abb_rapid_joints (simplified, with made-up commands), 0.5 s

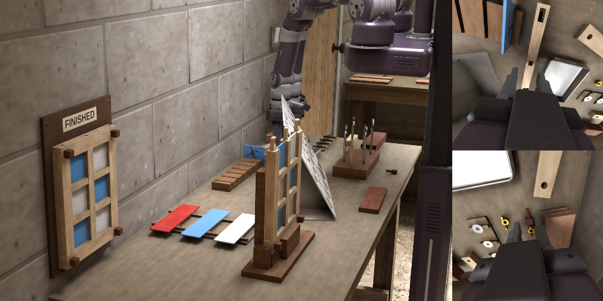R joints 17 83 15 75 -1 8 -107, 423 -301 39, -1 0 -100, 100 0 -1, 30. L joints -37 70 32 60 0 17 38, 389 -59 76, 0 0 -100, 3 -100 0, 40. Torso joints 941. Base. Camera -288 2177 710, 35 -90 -27, -93 -37 1
T_ROB_R: MoveAbsJ [17.0,83.0,14.7,74.9,-0.6,7.8,-106.6], v10, fine, tool0;
T_ROB_R: g_MoveTo 29.9;
T_ROB_L: MoveAbsJ [-37.0,70.5,32.2,60.0,0.0,17.5,38.5], v10, fine, tool0;
T_ROB_L: g_MoveTo 40.2;
Set_torso [940.6];
Set_base [0.0,0.0,0.0];

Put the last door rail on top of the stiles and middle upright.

T_ROB_R: MoveAbsJ [16.8,84.8,14.3,73.1,-0.4,8.2,-107.5], v20, fine, tool0;
T_ROB_L: MoveAbsJ [-37.2,78.4,29.7,53.9,0.0,18.1,38.7], v80, fine, tool0;
Set_base [0.1,-0.2,0.0];
